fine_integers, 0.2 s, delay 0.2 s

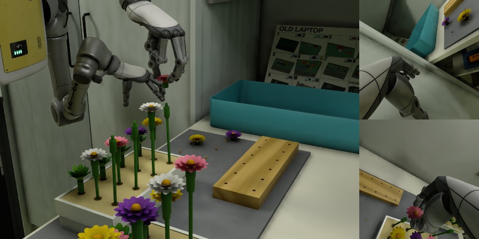R 578 -224 269, 0 0 -100, 87 -50 0, 28, tips 14 26 135, 26 69 135, 7 72 135, -11 46 62. L 396 207 71, 11 37 -92, -95 -24 -21, 104, tips 9 10 133, 25 -112 135, 6 -113 135, -11 -113 131. Base. Camera 769 -1013 459, -19 92 -34, 98 20 -1
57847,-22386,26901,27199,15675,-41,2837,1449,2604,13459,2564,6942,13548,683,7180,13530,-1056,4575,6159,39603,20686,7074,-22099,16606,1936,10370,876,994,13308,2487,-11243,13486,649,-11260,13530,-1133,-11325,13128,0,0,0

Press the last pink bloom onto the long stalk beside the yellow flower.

57884,-22399,26403,27197,15679,-42,1354,1349,3404,13259,2500,6442,13474,662,7053,13424,-1058,4578,6151,39586,20680,7085,-22100,16609,1941,10370,877,993,13308,2487,-11243,13486,649,-11260,13530,-1133,-11325,13128,-6,4,2
